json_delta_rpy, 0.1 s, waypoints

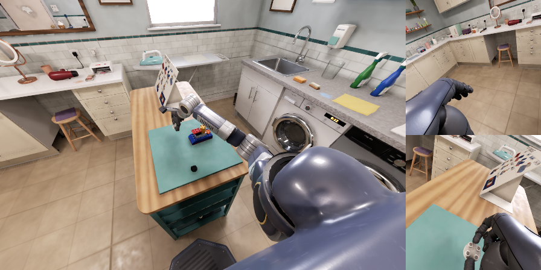R 653 -221 91, 6 22 -97, 98 -19 2, 17, tips 17 22 108, 18 64 109, 7 45 64, -10 43 57, -22 42 52. L 234 390 246, 35 -17 -92, -79 -58 -19, 96, tips 15 12 123, 21 -106 124, 4 -106 125, -13 -107 122, -28 -104 102. Base. Head -33 45. Camera 100 -44 591, 59 -39 -71, -55 -84 0

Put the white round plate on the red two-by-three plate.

{"right": {"position": {"x": -51.1, "y": -56.6, "z": 11.9}, "rotation": {"roll": 0.4, "pitch": 0.6, "yaw": 2.3}, "grip": 0.03, "thumb": {"thumb_x": -0.6, "thumb_y": 5.4, "thumb_z": -3.2}, "index": {"index_x": 1.5, "index_y": -9.7, "index_z": -5.1}, "middle": {"middle_x": 0.0, "middle_y": 0.1, "middle_z": 0.7}, "ring": {"ring_x": 0.3, "ring_y": -0.4, "ring_z": 0.5}, "little": {"little_x": 0.4, "little_y": 0.0, "little_z": 0.1}}, "left": {"position": {"x": 0.2, "y": 0.8, "z": -0.6}, "rotation": {"roll": 0.0, "pitch": -0.1, "yaw": 0.0}}, "base": {"forward": -0.2, "left": -0.2, "turn_left": 0.0}, "head": {"pan": 0.4, "tilt": 0.0}}
